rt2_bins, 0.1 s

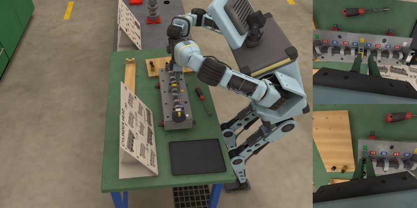R 456 -262 172, 0 0 -100, -28 96 0, 9. L 459 -54 216, -1 0 -100, 14 99 0, 20. Base. Camera 618 1098 1229, -2 -69 -72, -100 7 -4

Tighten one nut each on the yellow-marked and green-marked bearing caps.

0 128 128 128 128 128 128 255 127 125 127 127 128 129 209 128 128 128
